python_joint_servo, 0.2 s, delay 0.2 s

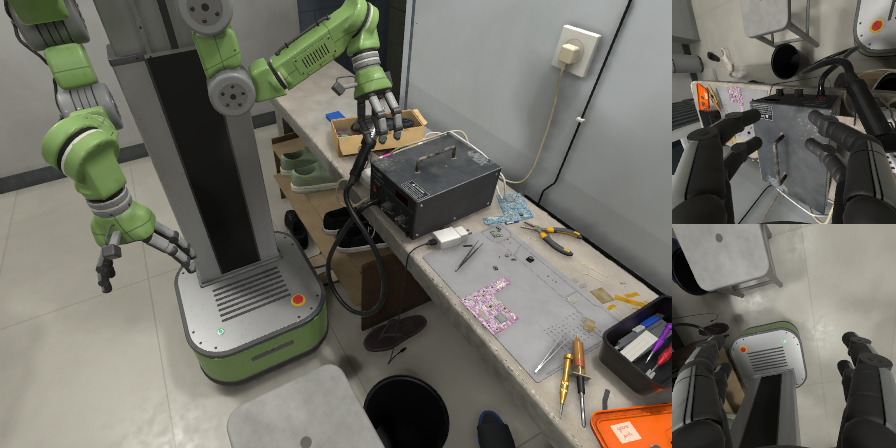R joints -2 -47 55 101 130 137 -128, 324 -183 133, 3 2 -100, -19 -98 -3, 126, tips 18 -74 147, 18 74 147, -18 74 147, -18 -74 147. L joints 82 -53 45 124 88 -140 -17, 237 360 210, 53 -2 -85, -85 4 -53, 52, tips 19 34 147, 18 -34 146, -18 -34 146, -18 34 146. Torso joints 629. Camera 916 -62 673, -68 30 -67, 43 90 -4
right.servo_j([-0.038, -0.818, 0.954, 1.767, 2.264, 2.384, -2.230])
right.gripper.move(0.126)
right.move_thumb(0.018, -0.074, 0.147)
right.move_index(0.018, 0.074, 0.147)
right.move_middle(-0.018, 0.074, 0.147)
right.move_ring(-0.018, -0.074, 0.147)
left.servo_j([1.426, -0.918, 0.786, 2.159, 1.531, -2.446, -0.296])
left.gripper.move(0.052)
left.move_thumb(0.019, 0.034, 0.147)
left.move_index(0.018, -0.034, 0.146)
left.move_middle(-0.018, -0.034, 0.146)
left.move_ring(-0.018, 0.034, 0.146)
torso.move(0.629)

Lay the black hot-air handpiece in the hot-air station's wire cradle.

left.servo_j([1.424, -0.910, 0.776, 2.157, 1.522, -2.436, -0.304])
left.move_thumb(0.019, 0.034, 0.146)
